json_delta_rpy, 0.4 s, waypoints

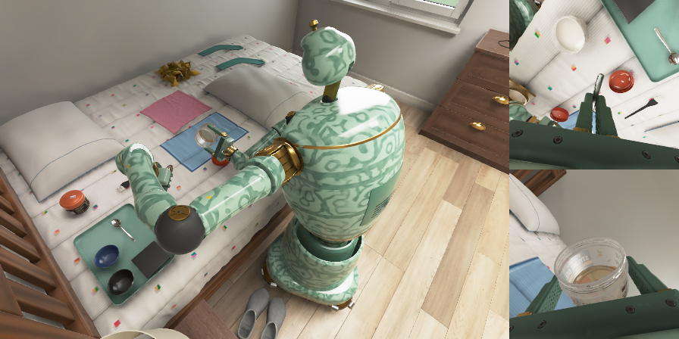R 602 188 162, 95 24 21, -9 -44 89, 92. L 416 485 227, 18 -20 -96, 72 69 -1, 7. Base. Camera -158 587 923, 48 -44 -76, -65 -76 2

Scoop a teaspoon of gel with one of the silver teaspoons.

{"right": {"position": {"x": 0.0, "y": -0.1, "z": 0.0}, "grip": 0.63}, "left": {"position": {"x": -56.3, "y": 106.3, "z": 33.0}, "rotation": {"roll": 2.4, "pitch": 2.5, "yaw": 3.2}, "grip": 0.00}, "base": {"forward": -0.1, "left": 0.0, "turn_left": 0.0}}
